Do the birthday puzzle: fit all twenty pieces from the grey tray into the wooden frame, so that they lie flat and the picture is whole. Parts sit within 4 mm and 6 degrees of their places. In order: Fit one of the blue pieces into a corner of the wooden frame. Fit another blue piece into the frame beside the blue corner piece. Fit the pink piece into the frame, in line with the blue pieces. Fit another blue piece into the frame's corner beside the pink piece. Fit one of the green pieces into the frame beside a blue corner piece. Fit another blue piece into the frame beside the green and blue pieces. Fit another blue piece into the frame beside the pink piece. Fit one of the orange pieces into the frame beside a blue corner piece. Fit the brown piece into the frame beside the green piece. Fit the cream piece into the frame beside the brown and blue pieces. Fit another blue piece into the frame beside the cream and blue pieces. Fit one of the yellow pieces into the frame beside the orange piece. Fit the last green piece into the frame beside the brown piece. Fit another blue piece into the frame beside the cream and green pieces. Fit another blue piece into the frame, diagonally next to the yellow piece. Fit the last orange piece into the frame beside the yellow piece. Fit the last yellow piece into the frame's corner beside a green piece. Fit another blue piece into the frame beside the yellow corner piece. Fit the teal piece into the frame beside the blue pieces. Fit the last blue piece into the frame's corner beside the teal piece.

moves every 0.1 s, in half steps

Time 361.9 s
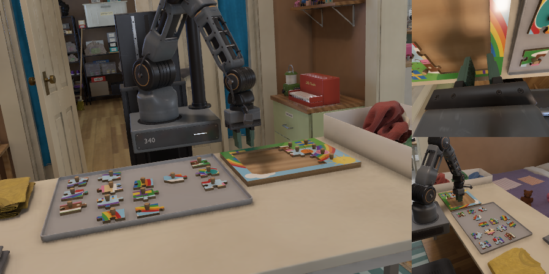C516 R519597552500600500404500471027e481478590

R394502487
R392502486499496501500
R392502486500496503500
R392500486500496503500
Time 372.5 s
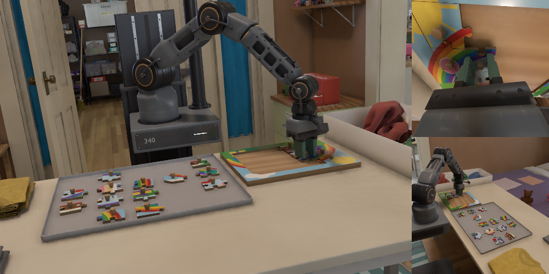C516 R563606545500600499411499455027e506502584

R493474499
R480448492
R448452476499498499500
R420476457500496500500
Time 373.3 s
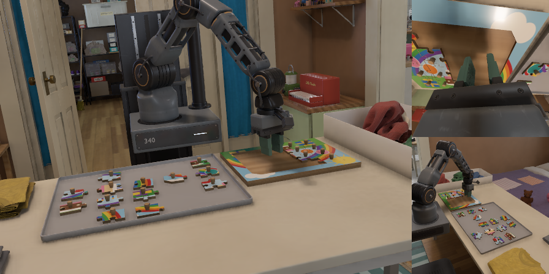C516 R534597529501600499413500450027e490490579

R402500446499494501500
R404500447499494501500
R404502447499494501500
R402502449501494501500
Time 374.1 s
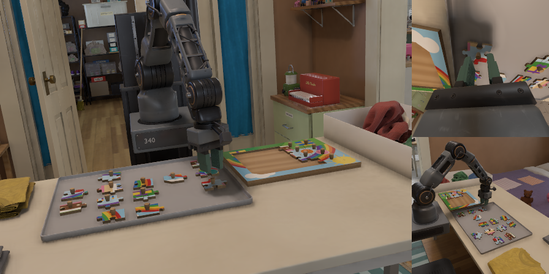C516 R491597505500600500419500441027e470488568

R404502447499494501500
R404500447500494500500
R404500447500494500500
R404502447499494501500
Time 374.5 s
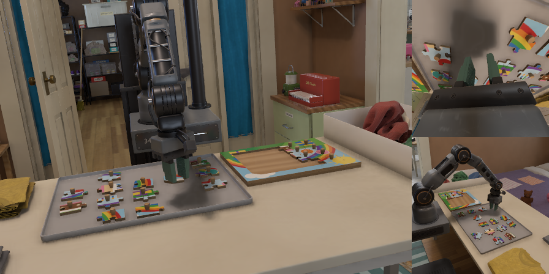C516 R472597494500600500422500438027e460491562

R405502449499494501500
R405502449499494501500
R405502449500496500500
R408502452500496500500
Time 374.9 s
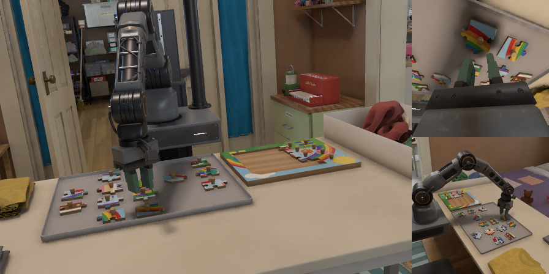C516 R448597481500600500425500434027e450497556

R417506457499496501500
R433510466
R456516477499498501500
R476520488
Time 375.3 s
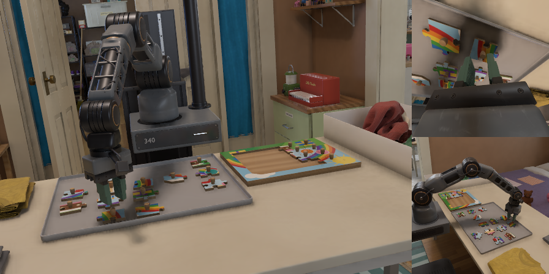C516 R435599474499600500426499433027e443505551

R489514497
R497506503
hold
hold
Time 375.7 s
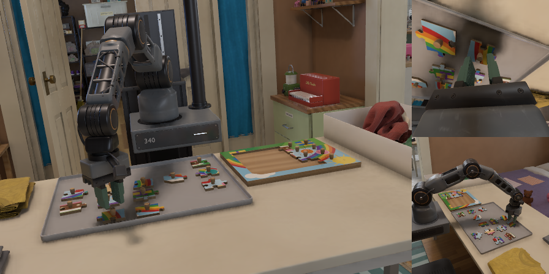C516 R435601473499600500426499433027e442507550

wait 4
R502498504
hold
hold
hold
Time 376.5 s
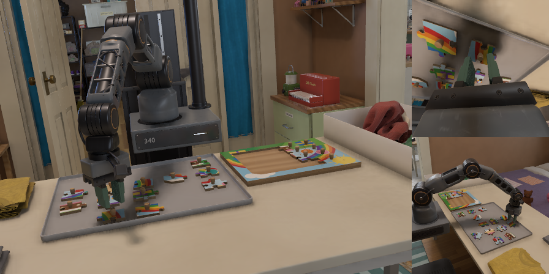C516 R435600473499600500426499433027e443507550

R502520504
R502534504
R502534504
R500522506
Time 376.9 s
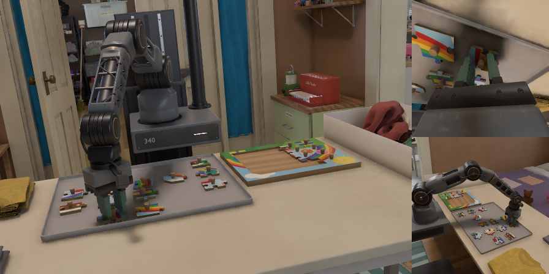C516 R435606473499600500426499433027e443510549

R499510504
R499504504
hold
R500500506500500500473
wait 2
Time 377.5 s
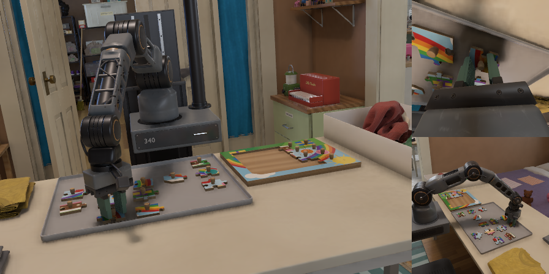C516 R435607473499600500426499433027e442510548

hold
hold
hold
hold
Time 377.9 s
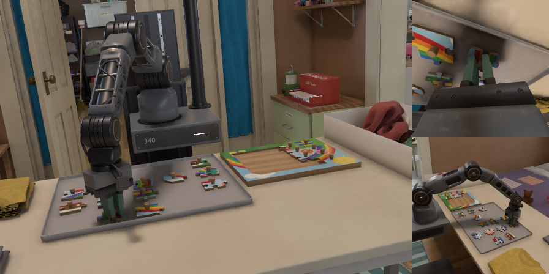C516 R435607473499600500426499433011e442510548

hold
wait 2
R504476504499502499500
R513452510499506499500
R543448524500512500500
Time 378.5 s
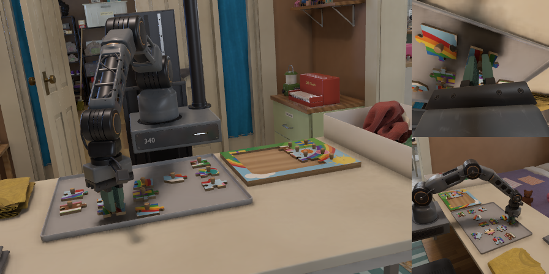C516 R436604473499600499425499434011e443506550

R576462539501520499500
R593480544501526499500
R597494548500530500500
R599500550500532500500
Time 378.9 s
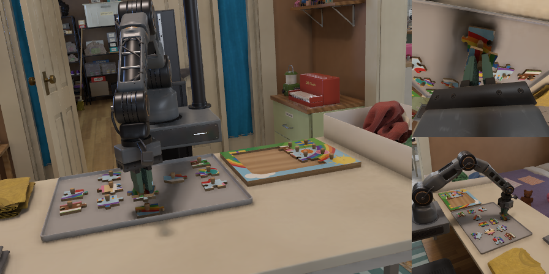C516 R455597482499600499414499450011e452497556

R600500548501534499500
R599500547501536499500
R599500550500538500500
R599500550500538500500
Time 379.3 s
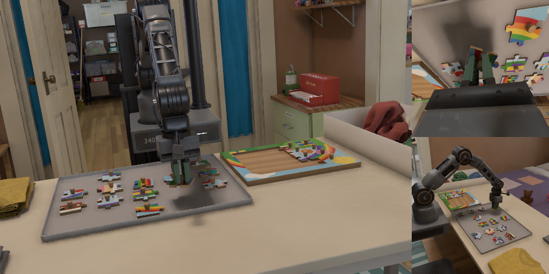C516 R478597492499600500403499475011e463493561

R599500547501538499500
R599502547501540499500
R599502550500542500500
R599500550499542499500
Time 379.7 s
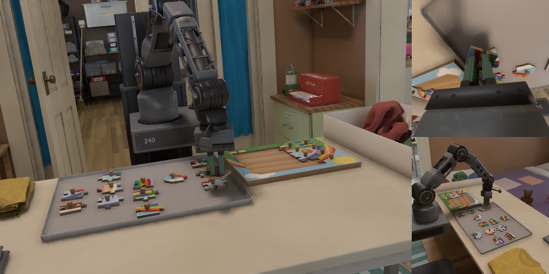C516 R500597502499600500400499505011e473491566

R599500547499540499500
R599500547500540500500
R597502548501540499500
R597500548501538499500
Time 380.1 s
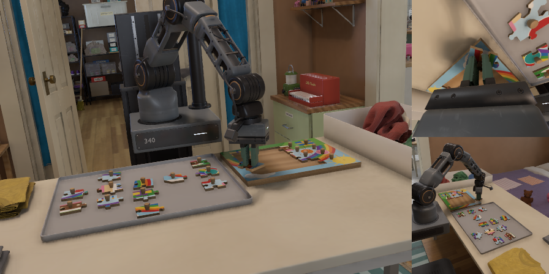C516 R522597512500600500406500535011e484493570

R597500548500536500500
R600502548500534500500
R599502547499532499500
R595502546499530499500
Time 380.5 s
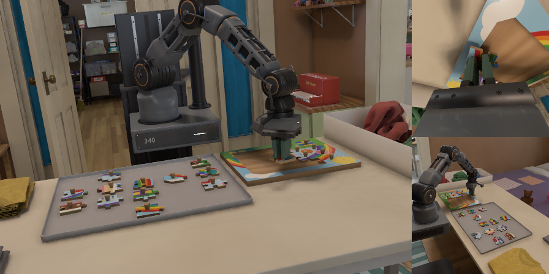C516 R544597521499600500419500558011e495497575

R592502546500526500500
R580506540500522500500
R563510532500516500500
R542514523500508497500
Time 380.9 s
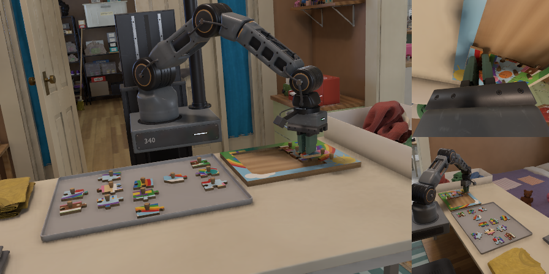C516 R561598529499600500429500570011e504505578

R526516516
R512510508500502500500
hold
hold
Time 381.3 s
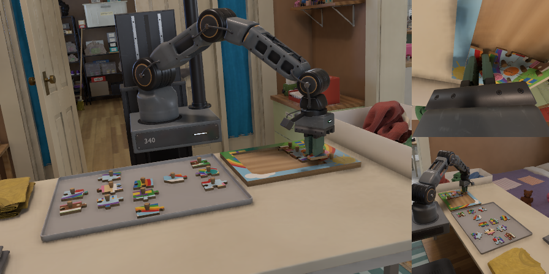C516 R566600531499600500431500572011e506508579

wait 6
R496502504
hold
R497500503
hold
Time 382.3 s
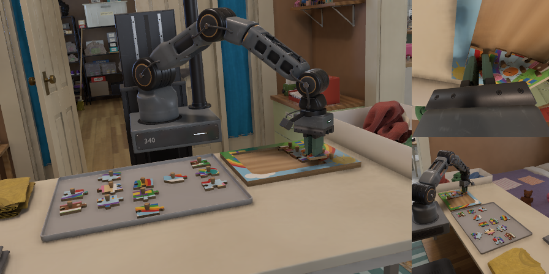C516 R566600531499600500431500572011e506507579

hold
R499510504501500496500
R499518504503498494500
R497520503
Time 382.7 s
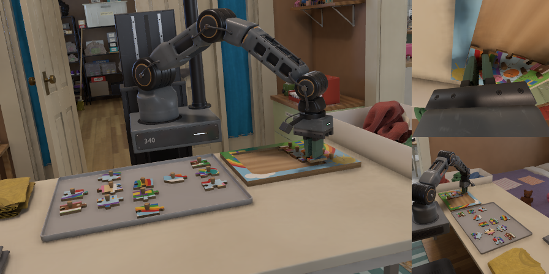C516 R566602531502600501430501572011e506508578

R497516503
R499512504
R499510504
R499508504
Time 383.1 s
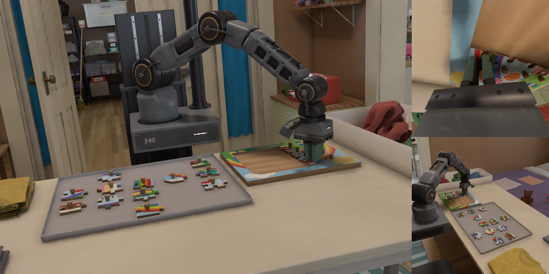C516 R566605531502600501430500572011e506509578

R497508503
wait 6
R499502504
hold
R500502503500500500516
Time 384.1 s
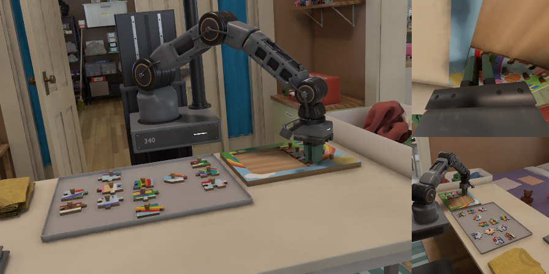C516 R566606531502600501430501572011e506510578

hold
hold
hold
hold
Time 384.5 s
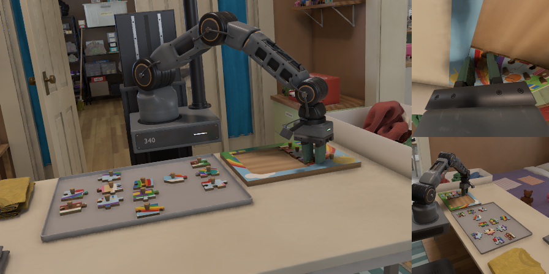C516 R566606531502600501430500572027e506510578

hold
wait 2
R490472502
R477448498
R445454489500504500500
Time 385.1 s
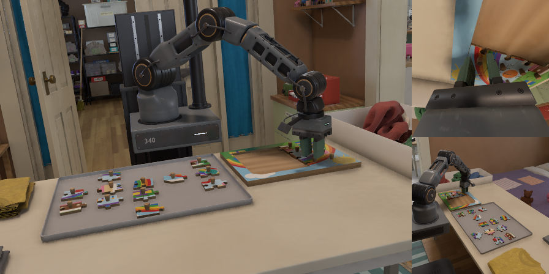C516 R564600531502600501430501571027e504505578

R412476480499510501500
R397490474499512501500
R395496475500512500500
R395502475500512500500
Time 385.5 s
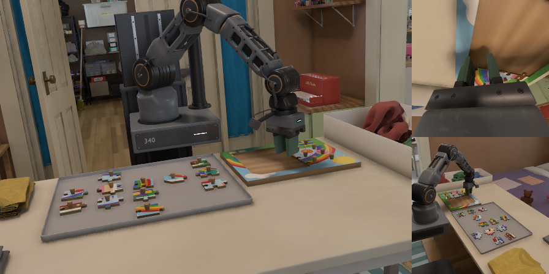C516 R543596525502600501436501577027e493494577

R393502476499512501500
R393500476500514503500
R395500475500514503500
R395502475499514501500
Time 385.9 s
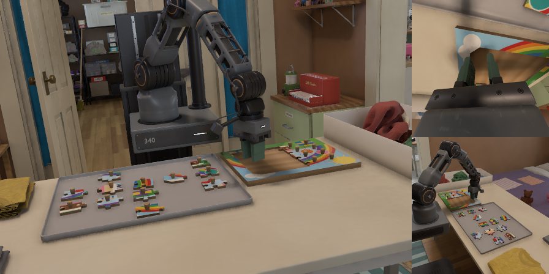C516 R523597520502600501443500582027e482488574

R395500475499516501500
R395500475499516501500
R396502473499516501500
R395502475501516501500
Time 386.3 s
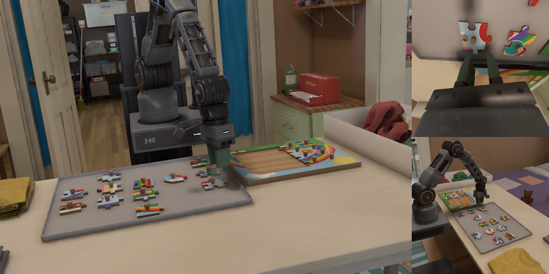C516 R497597513501600500455501589027e471485572

R395500475501516501500
R395500475499516501500
R395500475499516501500
R396500473500516503500
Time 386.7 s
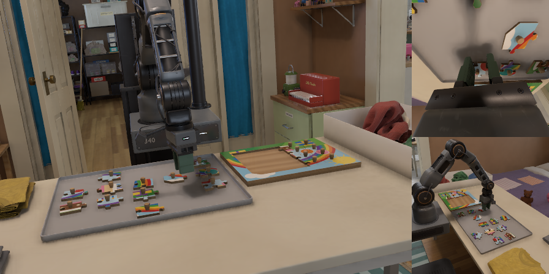C516 R476597508501600500464500593027e460484569

R396502473500516503500
R395502475499516501500
R395500475499514501500
R396500473500514500500
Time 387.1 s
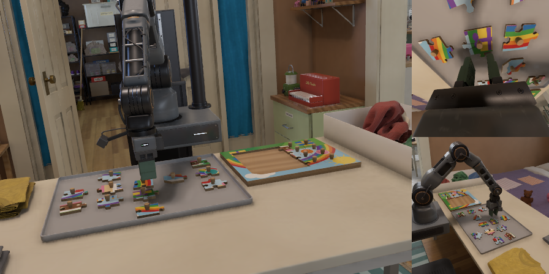C516 R450597501500600500477500597027e449486566

R395502472500514500500
R393502473500514503500
R395500475500512503500
R399502476499512501500
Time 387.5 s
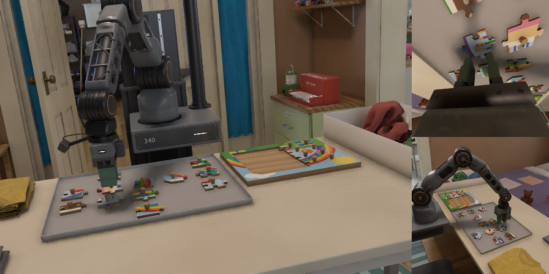C516 R429597496500600500486500599027e438490562

R402504476499510501500
R413506478499508501500
R427510484500506500500
R452516490500504500500
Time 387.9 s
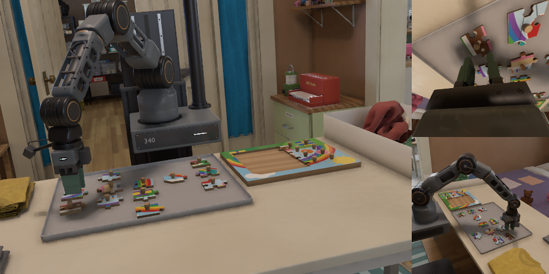C516 R409597490500600500494500600027e429497559

R474520495
R489514500
hold
hold
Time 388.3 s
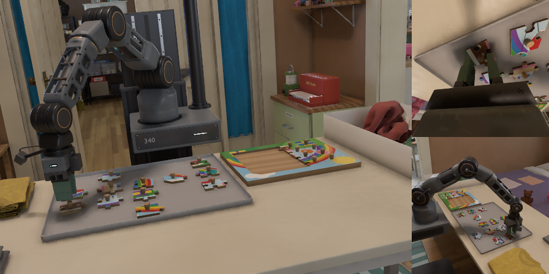C516 R403601489500600500495500600027e427500558

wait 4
R503502503
hold
hold
R500500503
hold
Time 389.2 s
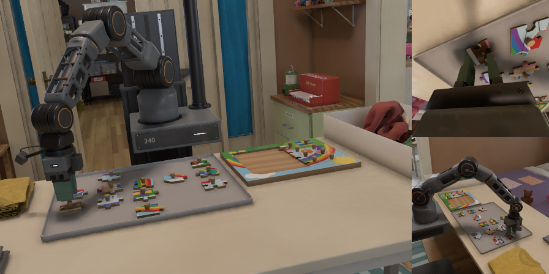C516 R404601489499600500495500600027e427500557

R500504503
R502520504
R502534504
R502534504
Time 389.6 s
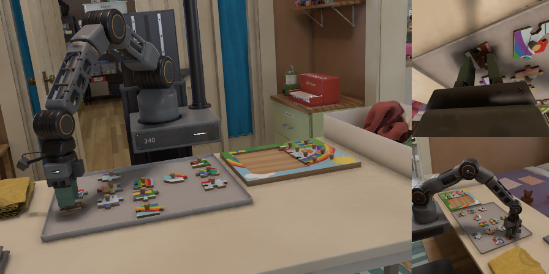C516 R404605489499600500495500600027e427502556

R502524504
R500512503
hold
hold
R500500506500500500473
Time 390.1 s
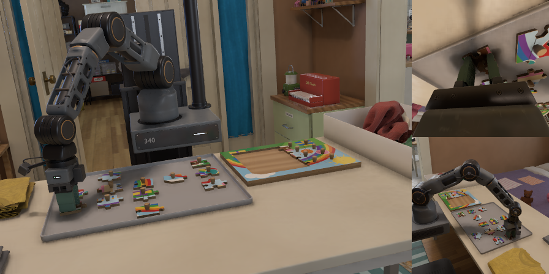C516 R404608489499600500495500600027e427504555

hold
R500500503
hold
hold
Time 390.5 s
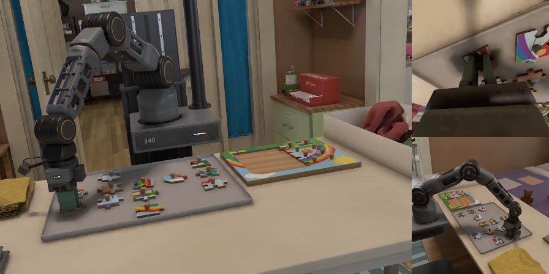C516 R404608489499600500495500600012e427504555

hold
hold
hold
R503476506500498500500
R510452510500492500500
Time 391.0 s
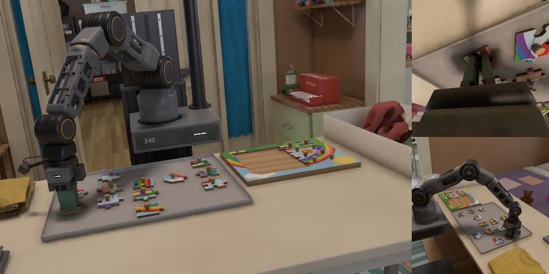C516 R404606489499600500494499600011e427502556

R537448524499480501500
R566460541500466500500
R585476550500456500500
R591492556501452499500
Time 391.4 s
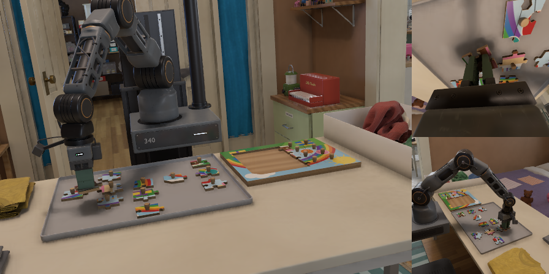C516 R415597495499600500475500597011e434491563

R591500556501448499500
R591502556500444497500
R592502557499442499500
R593500555500438500500
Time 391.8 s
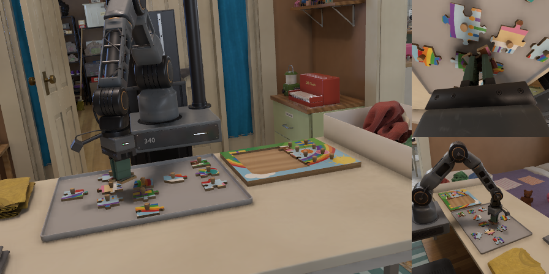C516 R435597506499600499439500579011e444483569

R592500554500436500500
R589500554501434499500
R591500556501432499500
R592502554501432499500
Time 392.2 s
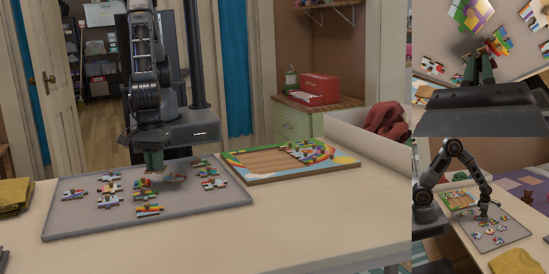C516 R458597519499600499406500534011e453479575

R592502554501432499500
R592500554500430500500
R592500557500430500500
R593500555501430499500
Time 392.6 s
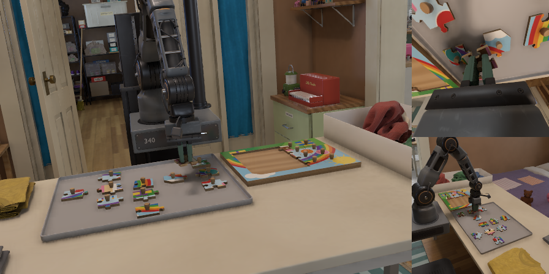C516 R478597531499600499402499482011e463476581

R592502554501432499500
R592502554501432499500
R592502554501434499500
R592502554500436500500
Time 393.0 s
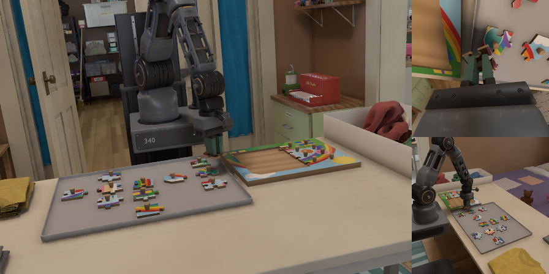C516 R499597542500600500423500436011e472476586

R595502554499438499500
R595500554500440497500
R595500554501444499500
R593502553500446500500
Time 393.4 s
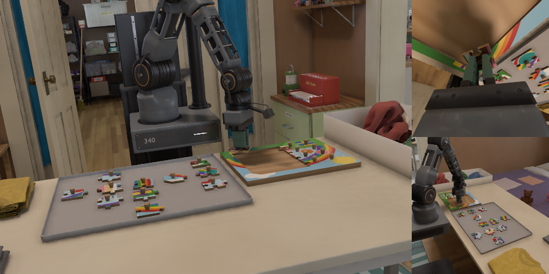C516 R519597554500600499460499408011e481477591

R591504553500452500500
R585504550501458499500
R575506543501466499500
R560510535500474500500
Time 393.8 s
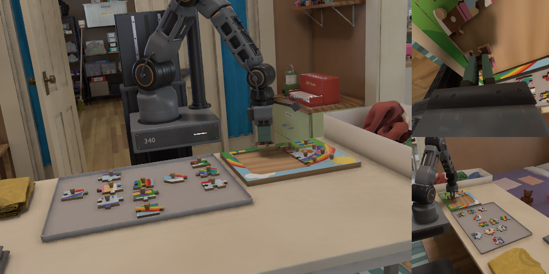C516 R538597564500600500492500400011e490481595

R543514524500486500500
R526518516
R512512508
hold
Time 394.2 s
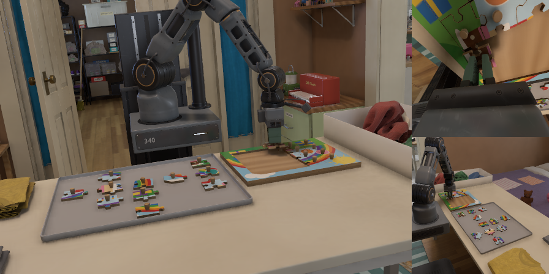C516 R544600567500600500498500400011e495484596

hold
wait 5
R500502503500498500500
R497502503
R497502503500500500500
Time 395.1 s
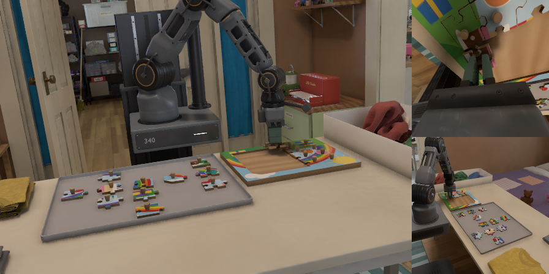C516 R544600567500600500499500400011e495484596

hold
hold
R499508504500492500500
R496514507500484500500
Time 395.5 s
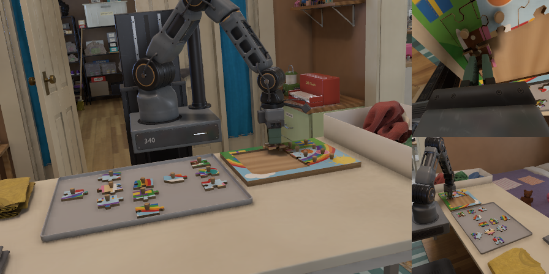C516 R544601567500600500501500400011e495484596

R496516507500488500500
R499514504
R500514503
R501512501
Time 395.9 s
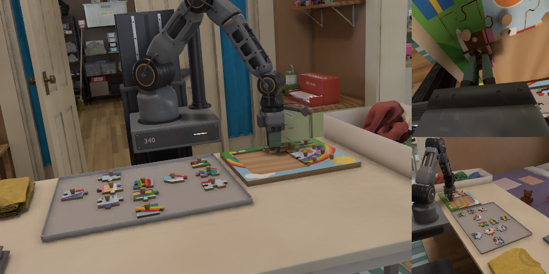C516 R544604568500600500506500400011e497486595

R499510501
R499508501
hold
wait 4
R500500503
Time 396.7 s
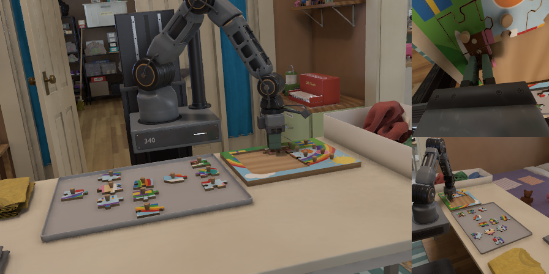C516 R544605568500600500506500400011e498487595

R502500504500500500516
hold
hold
hold
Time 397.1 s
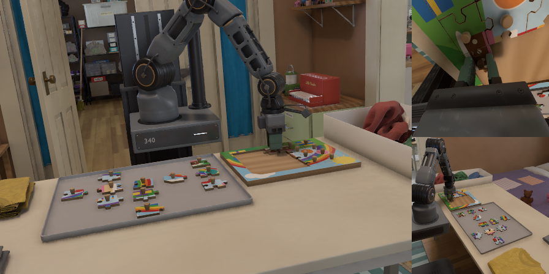C516 R544605568500600500506500400027e498487595

hold
hold
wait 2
R491476497
R479454494
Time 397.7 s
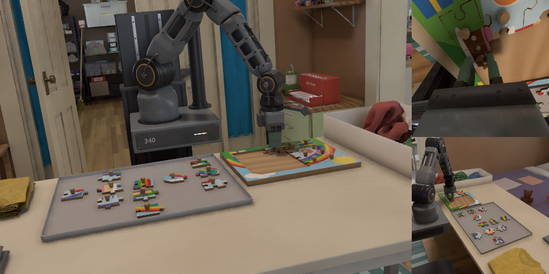C516 R543603568500600500506500400027e496485595

R447460480
R417480468500498500500
R404492462500496500500
R401498462499496501500
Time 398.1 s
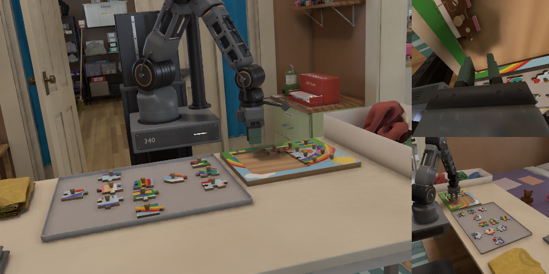C516 R525597560501600501508501400027e485478594

R400502460499496501500
R400502460499494501500
R400502460499494501500
R400502460499494501500
